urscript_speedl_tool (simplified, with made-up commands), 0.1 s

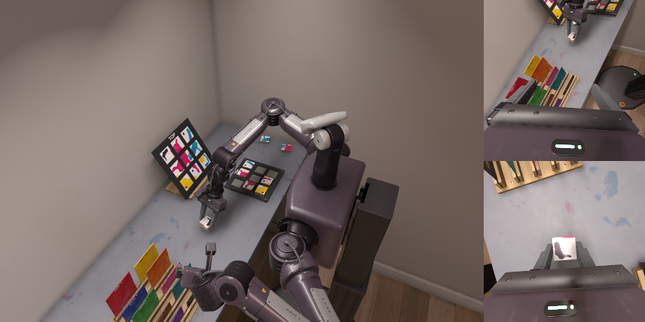R -169 1113 845, -27 91 -32, -78 -1 63, 45. L -141 894 497, -23 73 64, 95 32 -2, 110. Base. Camera 1180, -2 68 73, 100 3 0

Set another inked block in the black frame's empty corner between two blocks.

right: speedl(in_tool([-0.064, 0.047, -0.069, -0.47, 0.00, 0.99]), a=5)
right: rq_move(173)
left: speedl(in_tool([0.004, 0.003, -0.001, 0.00, 0.00, 0.00]), a=5)
left: rq_move(0)
set_base([0.000, 0.000, 0.00])
